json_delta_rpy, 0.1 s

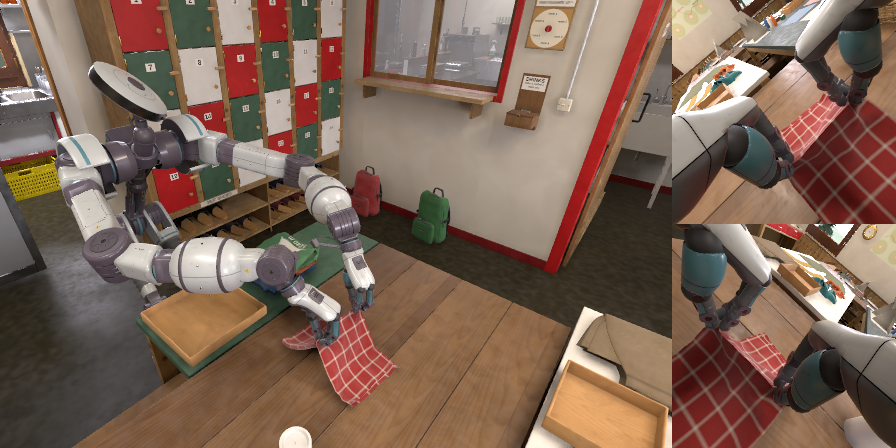R 1033 -10 122, 3 1 -100, 94 34 3, 0, tips 21 44 154, 30 63 155, 5 61 155. L 1028 141 122, 2 -1 -100, -95 30 -3, 0, tips 21 -48 153, 29 -64 155, 6 -60 154. Base. Camera 1525 -550 902, -56 66 -51, 76 65 2

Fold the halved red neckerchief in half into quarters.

{"right": {"position": {"x": -0.8, "y": -0.5, "z": 13.0}}, "left": {"position": {"x": -1.0, "y": -0.3, "z": 13.1}}}
